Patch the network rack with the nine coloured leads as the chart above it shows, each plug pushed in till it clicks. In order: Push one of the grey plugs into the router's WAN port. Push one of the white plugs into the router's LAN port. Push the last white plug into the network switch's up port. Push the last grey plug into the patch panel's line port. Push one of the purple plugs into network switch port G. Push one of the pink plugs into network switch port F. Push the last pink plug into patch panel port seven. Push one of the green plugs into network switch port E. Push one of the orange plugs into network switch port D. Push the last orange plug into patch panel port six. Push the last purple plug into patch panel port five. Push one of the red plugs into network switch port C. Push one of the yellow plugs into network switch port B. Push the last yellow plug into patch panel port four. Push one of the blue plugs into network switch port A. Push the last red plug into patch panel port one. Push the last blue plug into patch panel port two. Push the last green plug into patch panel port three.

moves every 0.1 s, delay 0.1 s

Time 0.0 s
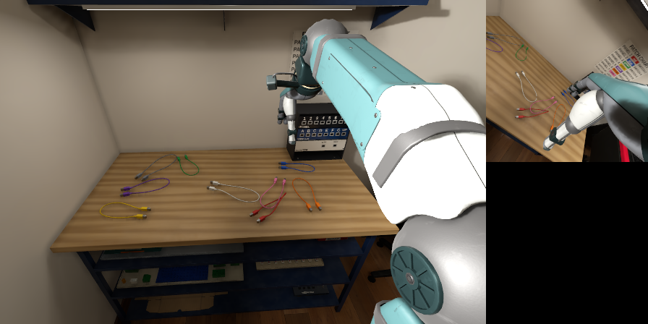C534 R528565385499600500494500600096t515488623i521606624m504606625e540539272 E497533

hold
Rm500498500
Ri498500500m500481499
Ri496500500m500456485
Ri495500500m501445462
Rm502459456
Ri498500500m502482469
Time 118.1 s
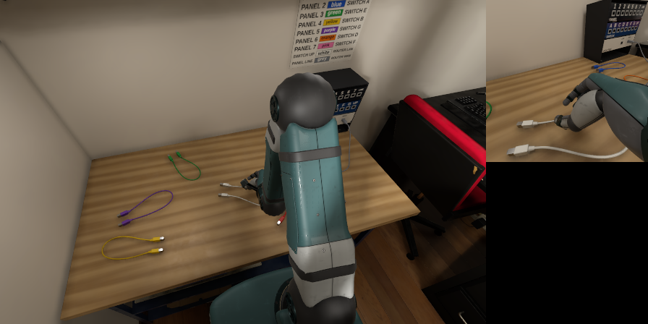C549 R502679379441573535551500586014t515526624i515567626m506543575e522555326 E485549

hold
R498500499
hold
hold
hold
R495501503500499500500
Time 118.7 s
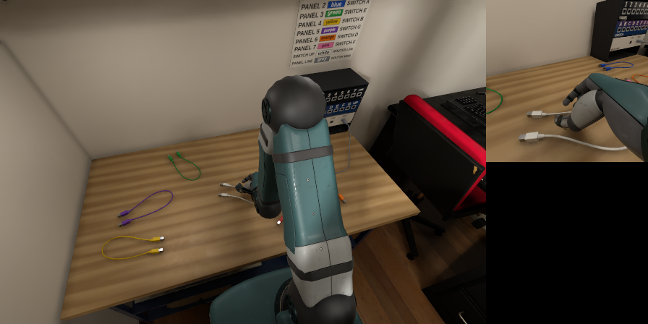C549 R498680377440573533548500588014t515526624i515567626m506543575e520556327 E485549

R490502505500498500500
R485504507500497500500
R482505508500496500500
R480506509500496500500
R481507509500496500500
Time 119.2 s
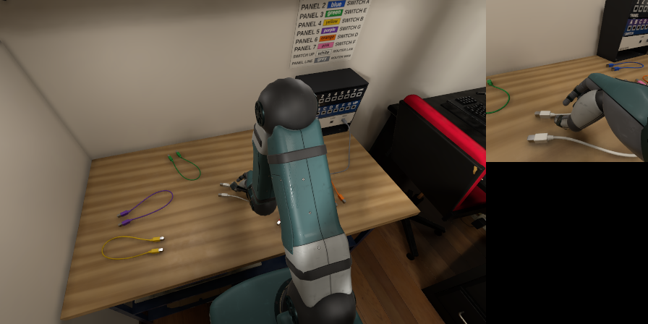C549 R492682380439573530544500590014t515526624i515567626m506543575e517558328 E485549

R485509507500497500500
R489511504
R494510502500499501500
R497508501
R499504500
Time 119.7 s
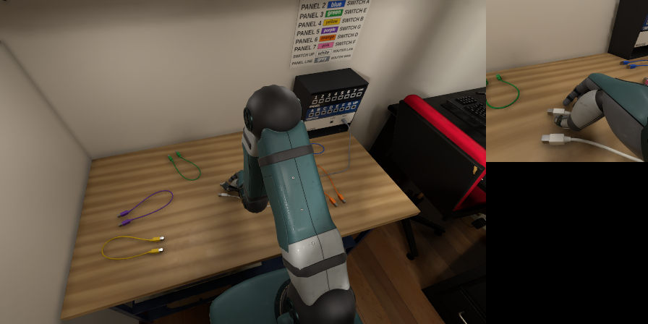C549 R485687383437573527539500592014t515526624i515567626m506543575e512563332 E485549

hold
hold
Rt500504500i500495500
hold
Ri500494500
Rt500503500i501494500
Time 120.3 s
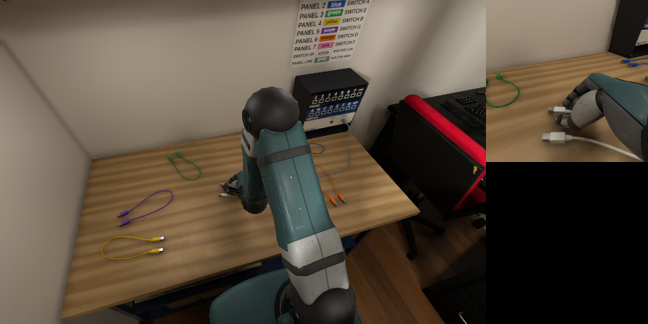C549 R485688383437573527539500592009t515529624i515564626m506543575e512564332 E485549

Rt500503500i501494500
Ri501494500
Rt499503501i500494500
Rt500499500i500498499
Rt500503499i501495498m500500498
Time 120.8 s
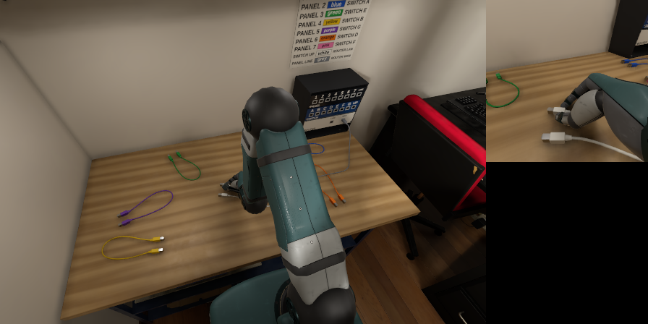C549 R485688383437573527539500592003t515532624i516557626m506543575e512564332 E485549

Ri501496498m500500497
Rt500507499i501495499m500500497
Rt500506499m500500497
Rm500500497
hold
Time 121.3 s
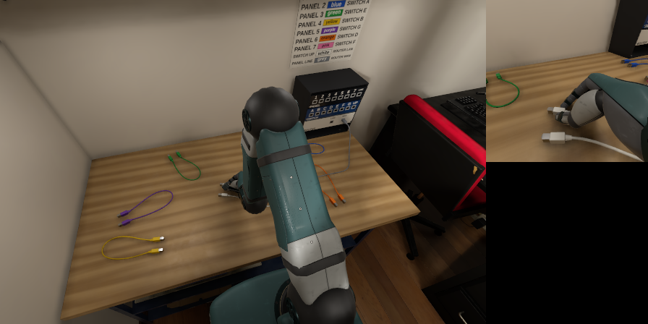C549 R485688383437573527539500592002t516533625i516556626m506543571e512564332 E485549

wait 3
R500501501
hold
hold
Rt500507498i501493498m500501499
R499498500t500510497i501490497m500501498
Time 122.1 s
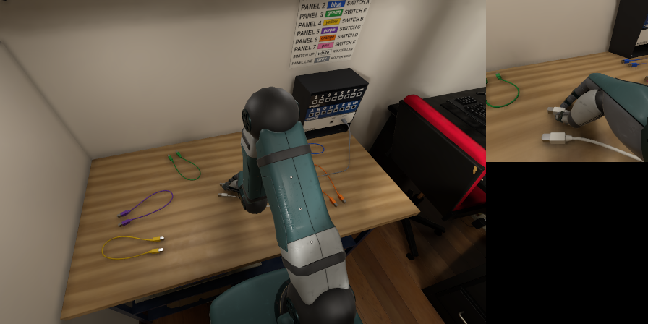C549 R485688383437573527539500592002t516533625i516556626m506543569e512565332 E485549

R500486500500499499500t500512496i501488495m500500497
R501470501501498497500t501512496i502488495m500500497
R502452501502497495500t500508498i501492497m500500497
R502439502503495493500t500507498i501494498m500501498
R503434502503494491500
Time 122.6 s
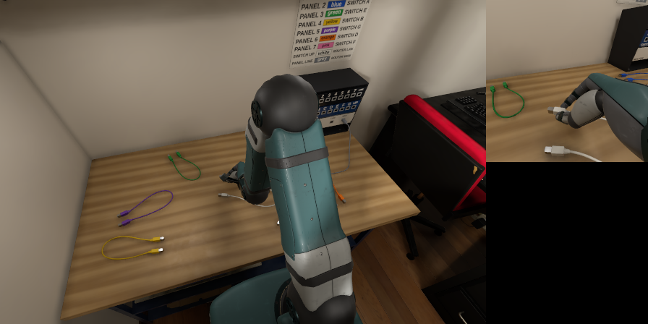C549 R485672383440576526536496593002t515533624i516555626m507544565e515554322 E485549

R503433502504493490500i501493498
R504433503504493489500t501507498
R504433503504493489500
R503433503504492489500
R504433504505492488500m500500501
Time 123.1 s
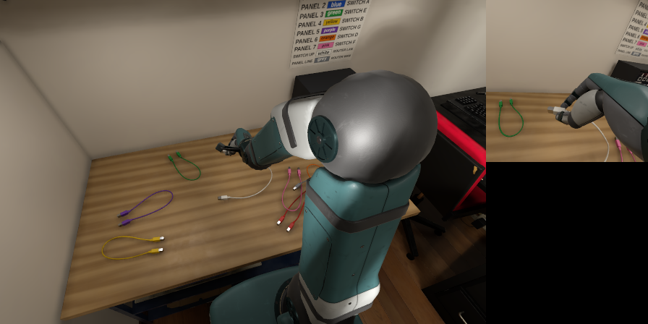C549 R488636385453584525521483596002t515533624i516556626m507545564e527535289 E485549

R507434505506492487500
R510435506508492487500
R517438509511494486500
R524443513515495485500
R535455519521498484500
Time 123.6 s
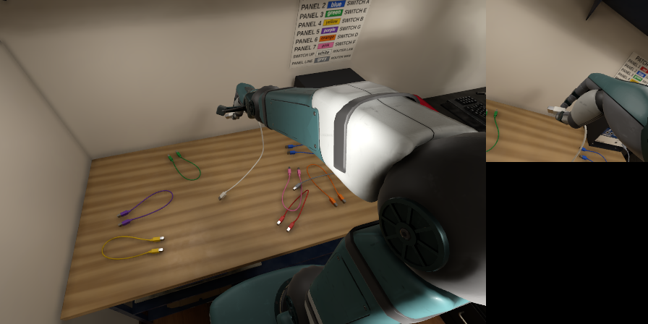C549 R495600389471589535501464593002t516533624i516556626m507545565e534533266 E485549

R545469523526501483500t500507498
R552484526529504482500t500508498i501492497
R556498527529507482500t500509498i502490497m500500499
R558511527526510484500t500511497i502489496m500500498
R559520525521511486500t500512496i502488496
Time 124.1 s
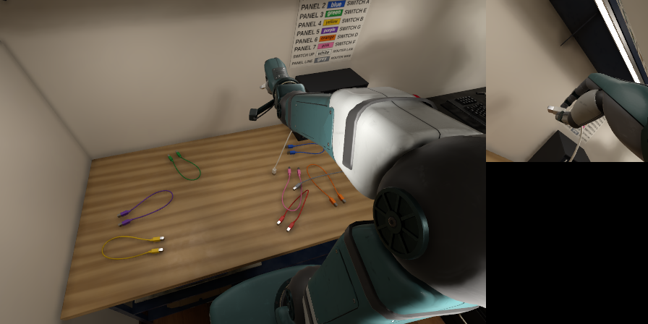C549 R522588404501567574487426567002t516533624i516555626m507545565e534533266 E485549

R559528521516512488500t500514495i502487495
R558534517512512491500
R556540515508511494500t501514496
R554544513505511496500i502486495
R552546510502510498500
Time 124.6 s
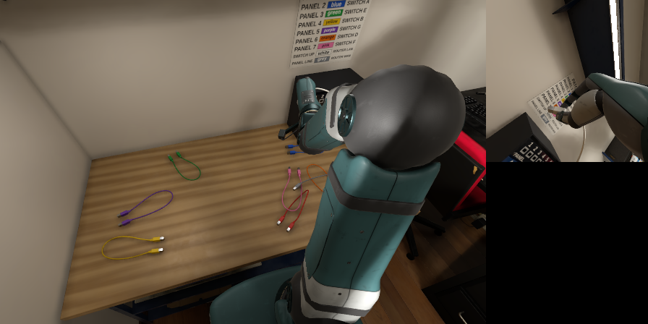C549 R552604414528546584485415551001t515533624i516555626m507545563e536536294 E485549

R551548509501509499500
R549548508501509500500
R549548508500509500500
R548548508500508500500
R546548507500508500500
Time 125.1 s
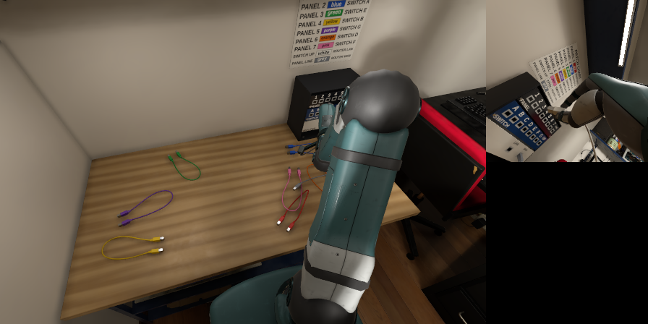C549 R579629420542544579492415552001t516534624i516555626m507545563e548550319 E485549

R545550506500507500500
R542551508501506500500
R535547522505504498500
R527540537508502496500
R515530546510499496500
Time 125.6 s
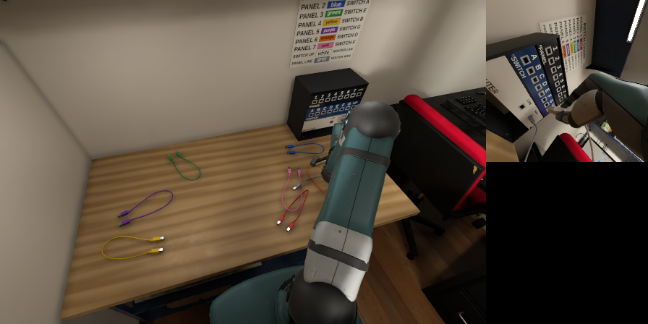C549 R601655428551539576496412548001t516534624i516555626m507545563e562575337 E485549

R507521546510498496500
R499514538507498497500
R495509528504498498500
R496504515
R497501505501499500500
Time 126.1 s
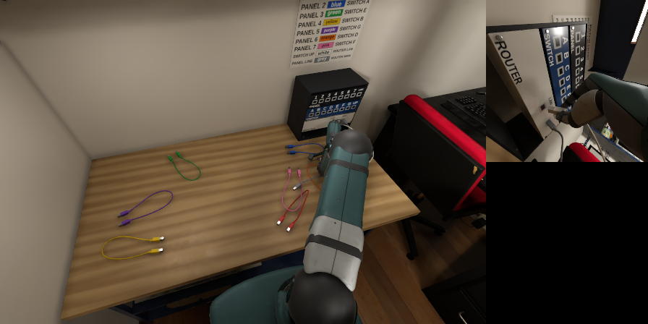C549 R603664448551526582490407536001t516534624i516555626m507545563e565601347 E485549

Rt500512496i502488495m500500499
Rt500508498i501492498
Rt500506498i501494498m500500501
hold
hold
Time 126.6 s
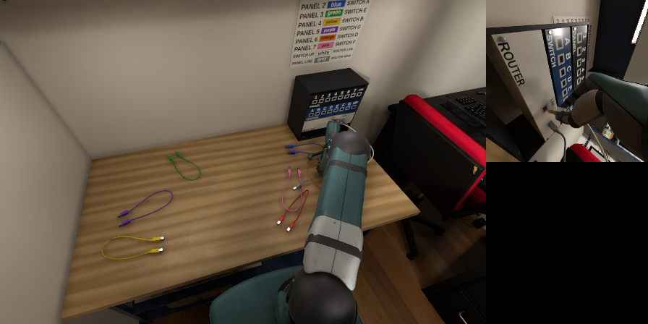C549 R603664449551526582490407536002t515533624i516556626m507545563e564603348 E485549

Rm500500501
R499500502499500499500
R500501504498500498500i501494498m500499502
R499502505497501498500
R499502504497500498500
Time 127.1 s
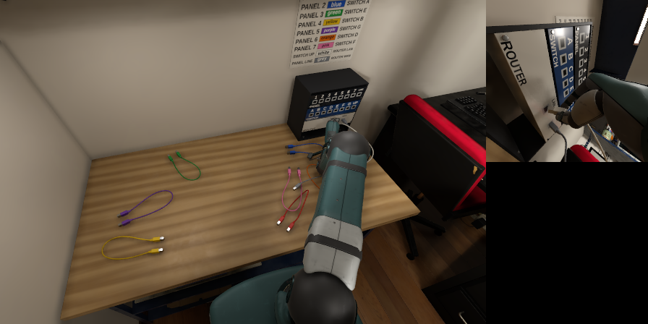C549 R603665450552527581488408537002t515533624i516556626m507544565e564603348 E485549

R499500503498500499500
R500500503
R501500503
R501500502
R500499502
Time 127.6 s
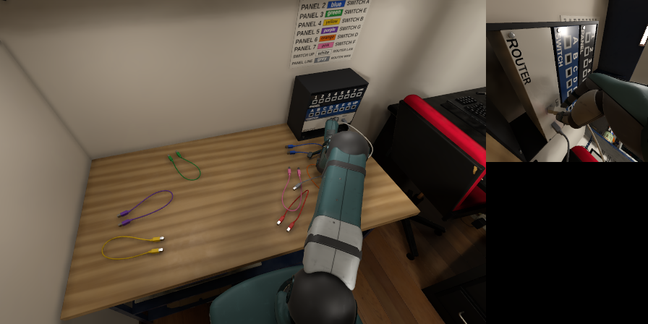C549 R603665452552528581487409540002t515533624i516556626m507544566e564603348 E485549

R501500502
R501500502
R501499501501500500500
R501499501
R501499502
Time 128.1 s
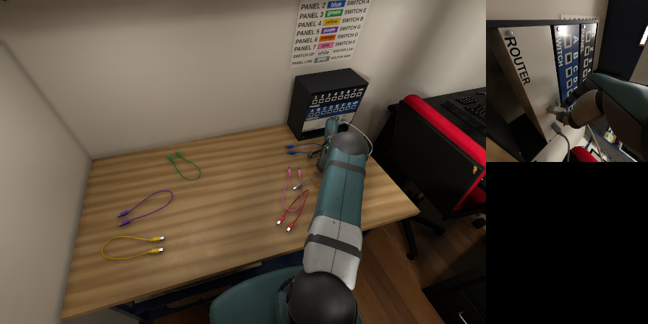C549 R603665452552527581487409539002t515533624i516556626m507544566e564604348 E485549

R499499501
R498499501501500500500
R500501501
R500503501501500500500t502506499m500500501
R500504500t503507499
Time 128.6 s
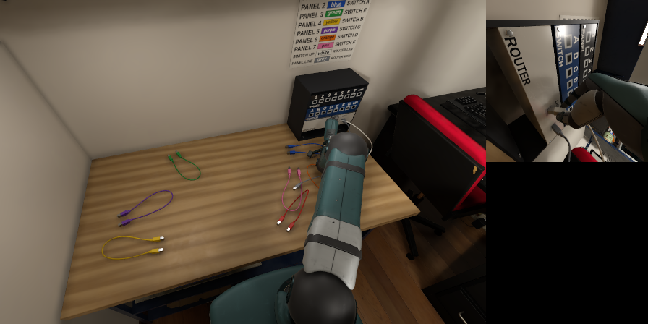C549 R603665453552527581487409538002t514533624i516556626m507544566e564604348 E485549

R499505501499500500500t503508498i501492497m500500499
R498506501497500500500t503509498i502491497m500501498
R498505501497500499500t502510497i501490497
R499505500497500499500t502511497i502489497m500501498
R500505500497500499500t501507498i501492498m500500498
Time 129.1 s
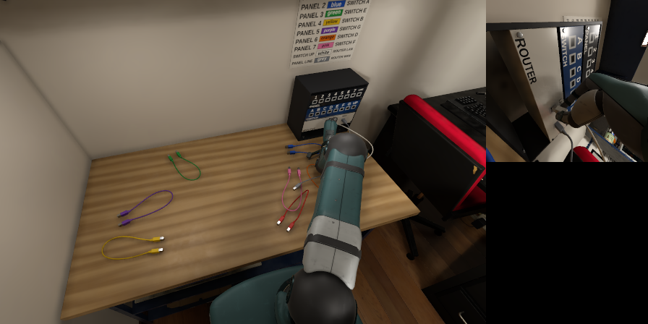C549 R602667453552528580486410541002t516534624i516556626m507545565e563605349 E485549

R500506501497500499500t501508498i502490497
R499506501497500499500t500509497i502489496
R499506501t500511497i502488496
R499506502498500500500i502487495
hold
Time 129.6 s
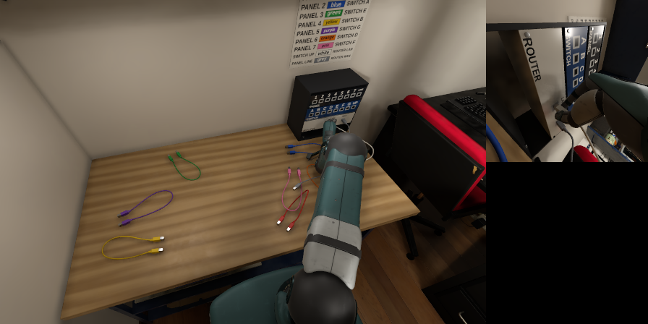C549 R602668453553530579485411544002t518533625i516557626m507545563e563605349 E485549

R499504502498500500500t498511496
hold
hold
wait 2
R500505502498500501500t498519493i504479491m500500501
R500506502t500530487i506468484
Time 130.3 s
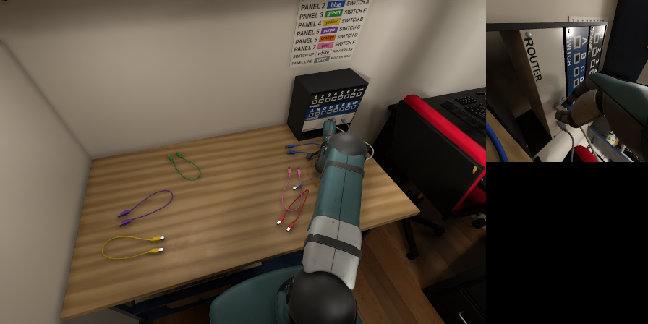C549 R602668453554531579485412545002t518533624i516557626m507545563e563605349 E485549

R499507502497500501500t500533484i507465480
Rm500500499
R499508503
R499509504497500501500
R499510506
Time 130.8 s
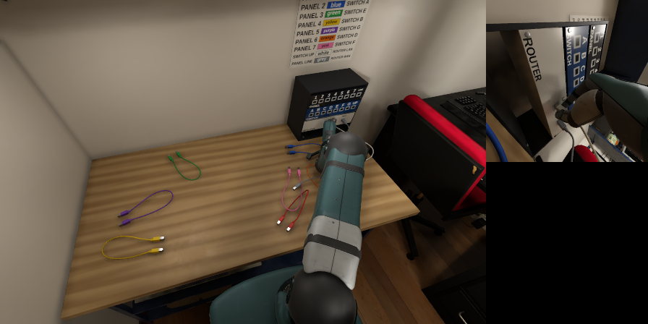C549 R602669453553532578486412545001t518535624i516557626m507545563e563604349 E485549

R498511507496500501500
R497511508t502532484
R497512510496499501500
R497513510
R497513510
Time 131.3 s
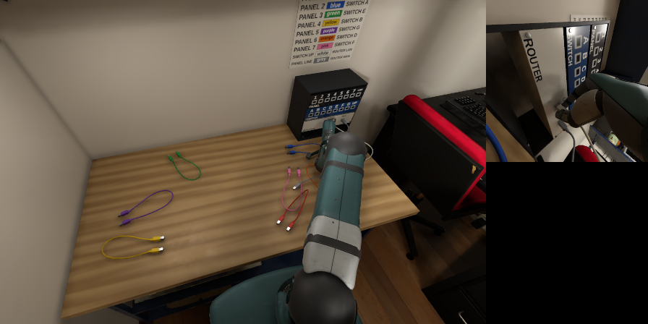C549 R602669455553533578486413547001t518535624i516557626m507545563e563604350 E485549

R497513510
hold
R498510506498500500500
R500506503500500500500
R500506502
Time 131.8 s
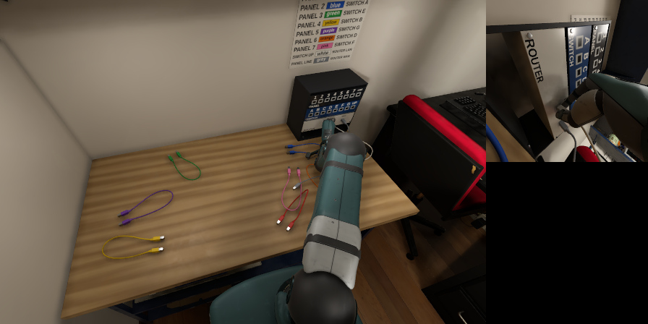C549 R601669455553533578485413546001t517536624i516558626m507545563e563605350 E485549

hold
R499506503498500500500
R500506503
R500505503t501524490i506472487
R500503502t500509497i502490497
R499501502t500499500i500501500
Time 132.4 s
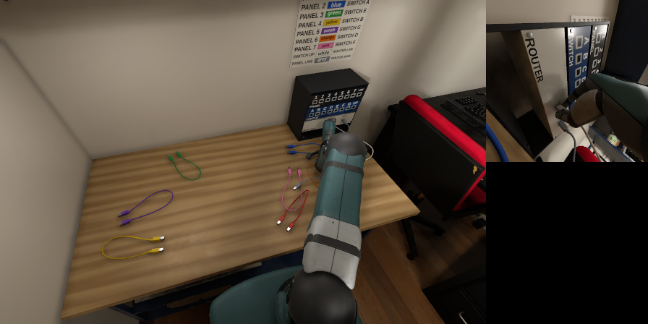C549 R602669454553532579485412545001t518535624i516557626m507545563e563605349 E485549

R500501501t500497500i500503500
R500501499499500501500t500496500i500505500
R501500499500499506500t498490500i499511499m500498503
R502499500501498512500t498492500i499511498m500499507
R504499499502497519500t498496500i499510498m500499505
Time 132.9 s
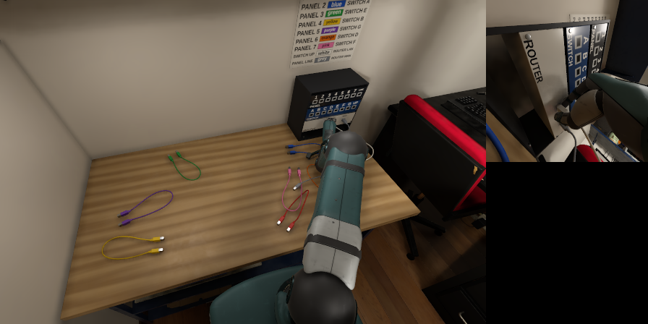C549 R602669453551535579489412546009t517529624i516563626m507544564e563603348 E485549

R505499498503496524500t499500500m500500503
R505499497503497527500t499501500i500502500m499500505
R504499497503497527500i500497501
R504500497503498527500i501496501m500500504
R505500498503499527500
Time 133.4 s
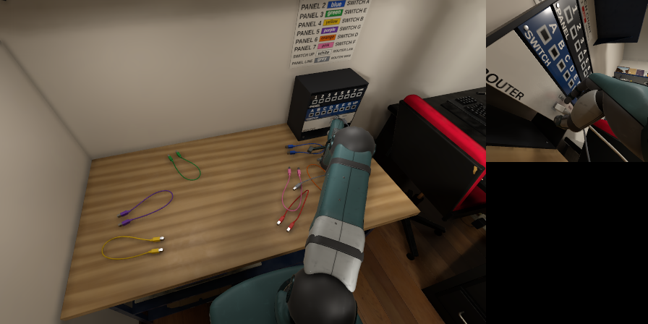C549 R603669453527548583526413542017t515525624i515572625m506543572e565598346 E485549

R504500498504499527500i500497500
R503500499504500528500
R503500500504500527500
R503500500504501527500
R502501500504501527500
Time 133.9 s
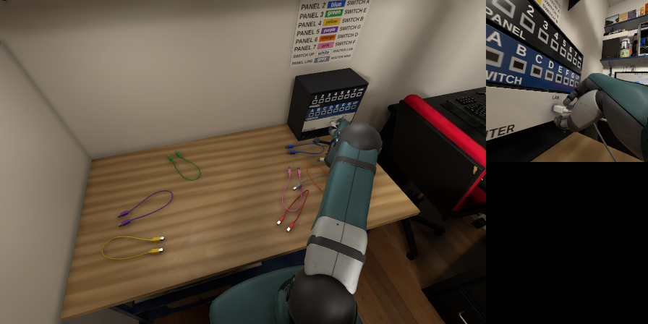C549 R604669452500549587566434537015t515525624i515568625m507543574e566594345 E485549

R501501500504502527500
R502502500504502527500
R502502500504503527500m499501501
R502501501504503525500
R501501501503503522500
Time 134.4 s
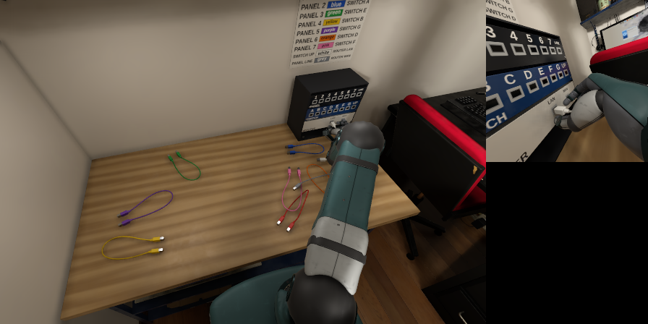C549 R604669452481536591592474530015t515525624i515568625m506543574e566592344 E485549

R500501501502503516500
R500501500502502511500
R501501500501501506500
hold
Rm500500501
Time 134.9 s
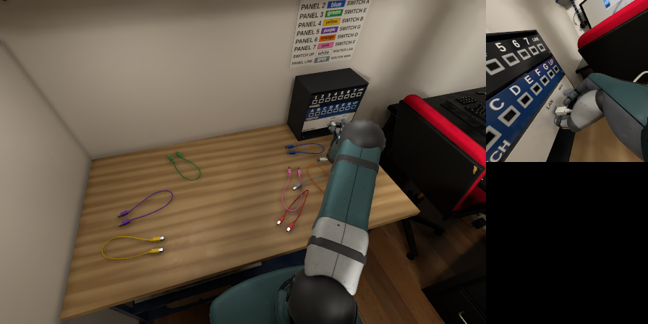C549 R604669453476526593597499525015t515525624i515568625m506544574e566591344 E485549

R500500500500500500500
hold
Rm501500501
hold
hold
Rm500500501
R501501500
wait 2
R500501500t500504500i500496500m499500500
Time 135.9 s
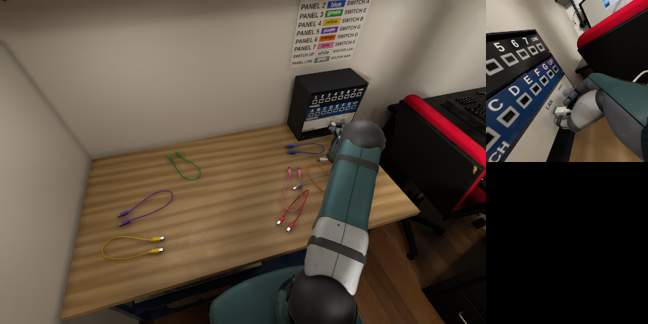C549 R604669453476526593597499525015t515525624i515568625m507544575e566591344 E485549

Rm499500499
R500501499t500504500i500496500
R500501499t500504500i500496500
Rt500504500i500496500
Rt500504500i501496500
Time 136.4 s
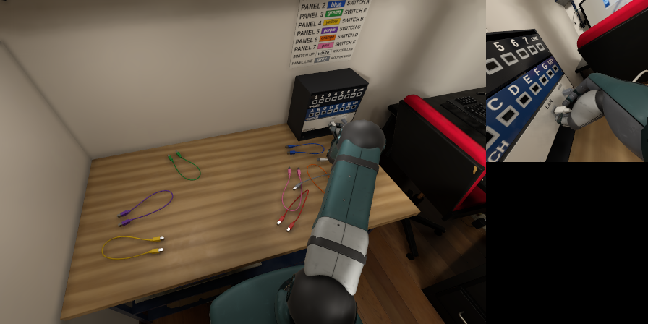C549 R604670453476526593597499525007t515531624i515563625m506544575e566592344 E485549

Rt500499500i501496500
Ri501496500
Ri500496500
hold
Rt500507498i500495498m500500499
Rt501513497i502489496m500500497
R499501500t502518495i503485494
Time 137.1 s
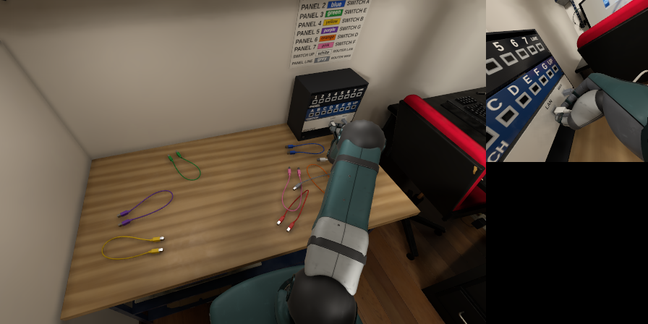C549 R604670453476526593597499525004t515531624i516557625m506544574e566592344 E485549

Rt501516495m500500497
Rm500500497
Rt502522492i503479491m500500497
R500499500t503532485i505470483m500500497
Rt504533485i506469483m500500497
Rt504533485m500500497
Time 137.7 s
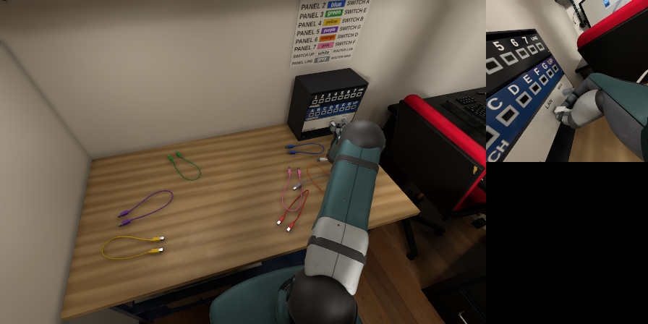C549 R604670453476526593597499525002t515533624i516556625m506545570e566592344 E485549

R500499501m500500497
Ri507469483m500500497
R499500503
R498500505t504534484m500500497
R498500506
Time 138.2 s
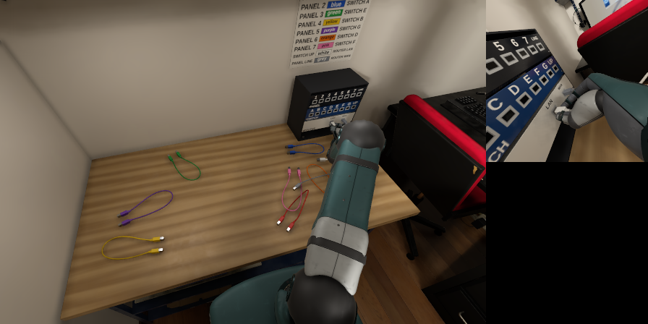C549 R604670453476526593597499525002t515533624i516556625m506546567e566592344 E485549

R497500508500499500500
R496500509m500500497
R496500510
R495500511
R495500511
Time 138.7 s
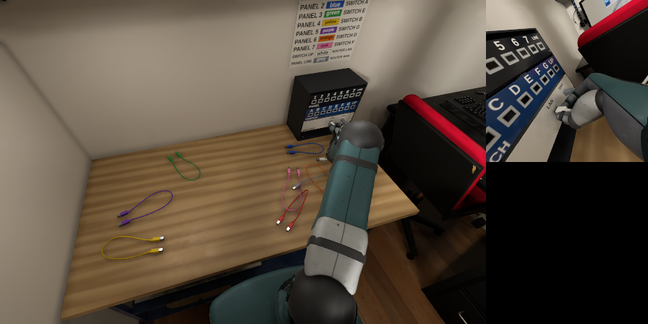C549 R603670454475526593597500526002t515534624i516556625m506546565e565592345 E485549

R495500509
R498500504
R500500500
R499501500
R499501501
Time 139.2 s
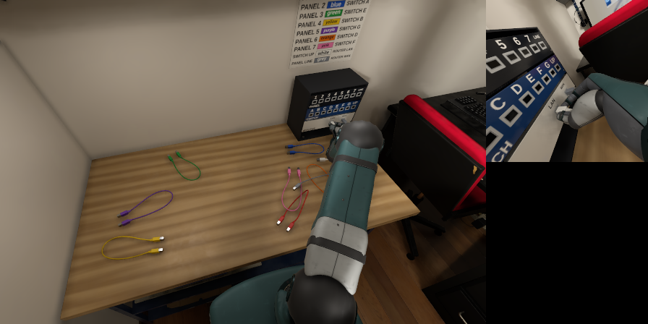C549 R603669454476526593597500525002t514534624i516557625m506546564e565592344 E485549

R500501501500500500500
hold
R499500500 B500500500
hold
hold
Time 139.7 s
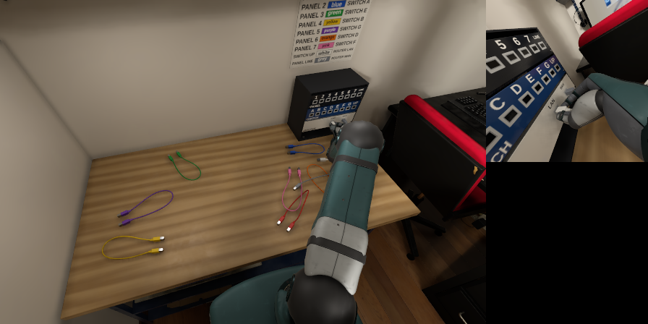C549 R604669454476526593597500525002t515534624i516557625m506546564e566592344 E485549

hold
Rt505533485m500499499
Rt503523491i504478490m500498502
Rt501505498i501497498m500499503
Rt501494500i499509500m500499506
Rt500492501i498510500
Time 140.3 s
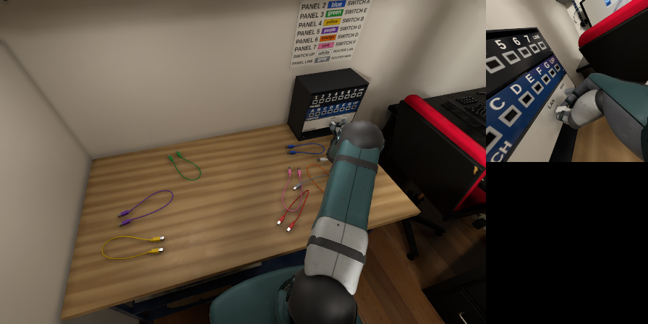C549 R603670454476526593597500525002t515534624i517557625m506545565e566592344 E485549

R500500501t500492501i498510500m500500505
Rt500496500i499505500m500500505
Rt500499500i500501500m500500506
R499498499i500499500m500500506
R497491492499500500500m500500506
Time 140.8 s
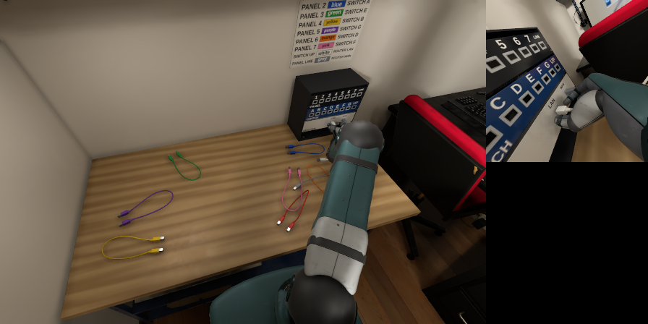C549 R603670454476526593597499525015t515526624i515568625m506544572e566592344 E485549

R493485482498500501500m500499506
R486482469494500503500
R478482458490499504500m500499500
R474485453487499504500m500499498
R474490454484497502500
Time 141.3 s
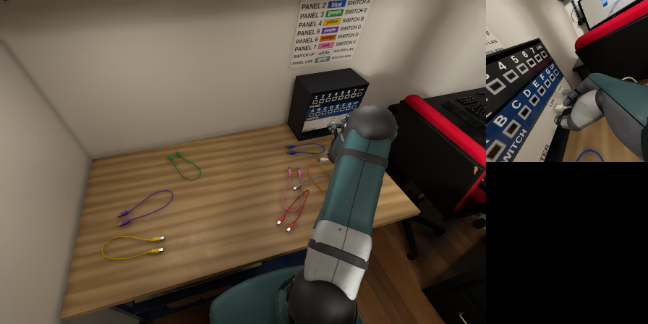C549 R598662441475533591597505525014t515526624i515567625m506543579e563575337 E485549

R479496461480493494500m500500498
R486501468477489487500
R494505479477486483500
R500508489478483481500m500500499
R504511495479482480500
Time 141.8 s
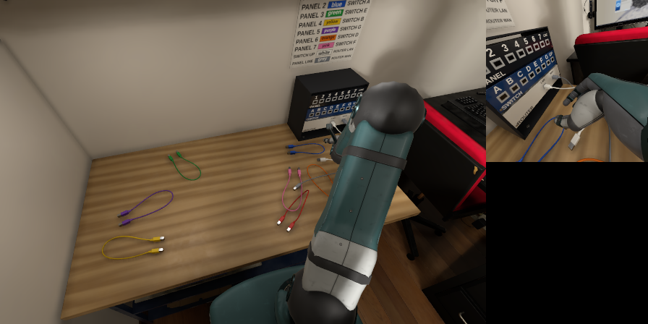C549 R589662421472567569593502537014t515526624i515567625m506543576e557557325 E485549

R506511497481481480500m500500499
R507512498482480481500m500501499
R507513499482479482500
R506514499482478483500
R506515498483477484500
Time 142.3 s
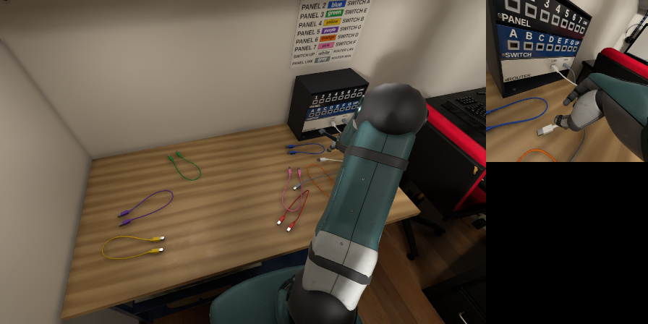C549 R592670417484594530571490570014t515526624i515567625m506544575e559559326 E485549

R506516498485479485500
R505515498487481488500
R504512498490485491500
R503508499493489494500
R501505500496494497500
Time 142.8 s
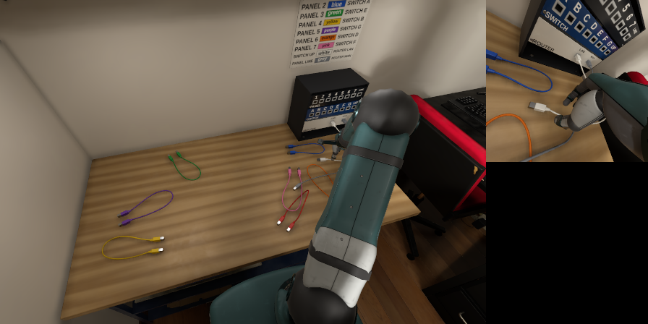C549 R596678415503600501539498592014t515526624i515567625m506544575e561564329 E485549

hold
hold
R499500500
R495501502500497498500
R489504504499492496500
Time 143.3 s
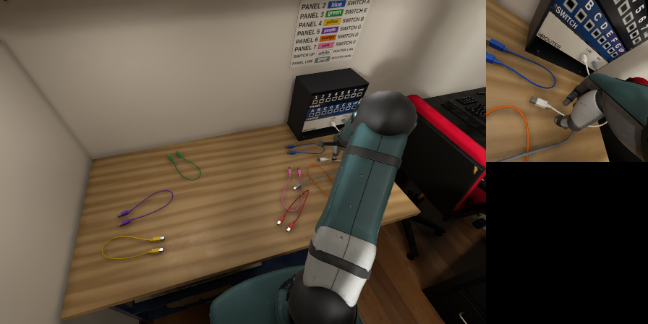C549 R596680415506600498533500594014t515526624i515567625m506544575e561565330 E485549

R484507505499489494500
R482509506499488493500
R485511505499490495500
R490512504499493497500
R495511503
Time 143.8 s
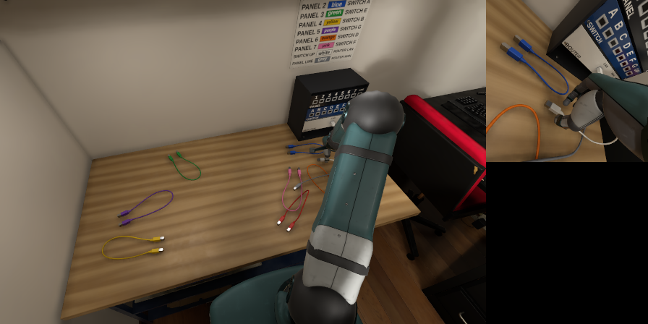C549 R589684417517599498515500599014t515526624i515567625m506544575e558567333 E485549

R498509501500499499500
hold
R499501500500500500500
hold
hold
Rt500505500i500496500
